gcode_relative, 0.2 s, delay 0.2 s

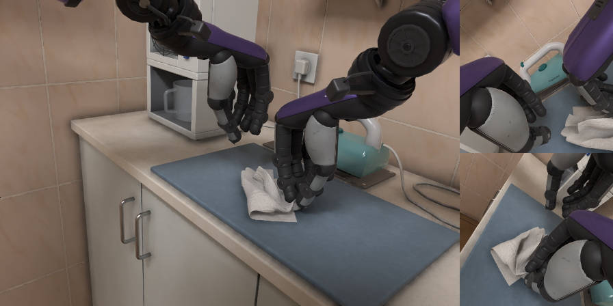R 803 -356 886, 4 -2 -100, 83 56 3, 0, tips 27 71 216, 36 95 218, 7 89 219, -22 89 213, -48 92 191. L 926 -239 965, 17 -17 -97, -71 66 -24, 23, tips 26 -57 217, 37 -106 220, 7 -107 219, -22 -107 213, -48 -111 191. Camera 169 -256 1204, 93 5 -37, 8 -99 7

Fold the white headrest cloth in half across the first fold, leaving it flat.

T1 G91 G1 X-4.4 Y-2.7 Z4.7 A1.4 B-1.8 C-2.7 S0.0
